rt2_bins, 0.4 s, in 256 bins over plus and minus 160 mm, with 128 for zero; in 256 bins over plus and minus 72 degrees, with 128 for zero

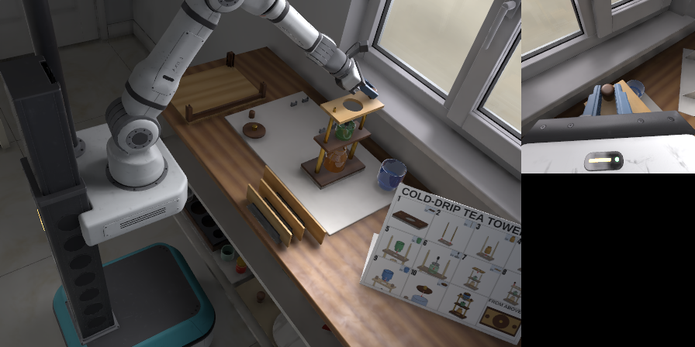R 739 -144 1068, 72 -39 -57, -48 -88 0, 21. Base. Camera -242 -906 1884, 44 54 -71, 84 -53 11

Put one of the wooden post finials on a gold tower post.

0 128 128 122 128 128 128 255 128 128 128
